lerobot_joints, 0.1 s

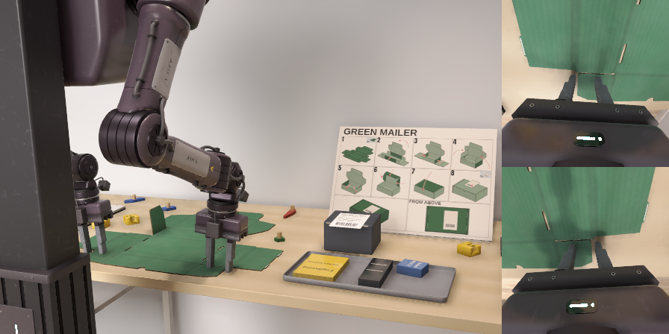R joints -33 -4 1 104 -8 -71 6, 261 -185 15, 0 10 -100, -3 -99 -10, 36. L joints -30 -2 -3 102 -10 -72 9, 272 166 15, 0 -10 -99, -3 -99 10, 36. Torso joints 899. Base. Camera -894 -745 492, 91 37 -19, 37 -93 -3
{"right_j1.pos": -32.7, "right_j2.pos": -4.5, "right_j3.pos": 1.4, "right_j4.pos": 104.0, "right_j5.pos": -8.5, "right_j6.pos": -71.1, "right_j7.pos": 6.4, "right_grip.pos": 33, "left_j1.pos": -30.3, "left_j2.pos": -1.9, "left_j3.pos": -2.5, "left_j4.pos": 102.4, "left_j5.pos": -9.8, "left_j6.pos": -72.0, "left_j7.pos": 9.0, "left_grip.pos": 33, "t1.pos": 899.1, "forward.pos": 0.0, "left.pos": 0.0, "turn_left.pos": 0.0}

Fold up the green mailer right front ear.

{"right_j1.pos": -32.3, "right_j2.pos": -3.6, "right_j3.pos": -1.1, "right_j4.pos": 103.4, "right_j5.pos": -6.7, "right_j6.pos": -70.8, "right_j7.pos": 7.3, "right_grip.pos": 33, "left_j1.pos": -29.9, "left_j2.pos": -0.9, "left_j3.pos": -5.4, "left_j4.pos": 101.7, "left_j5.pos": -7.9, "left_j6.pos": -71.6, "left_j7.pos": 10.1, "left_grip.pos": 33, "t1.pos": 898.8, "forward.pos": 0.0, "left.pos": 0.0, "turn_left.pos": 0.0}
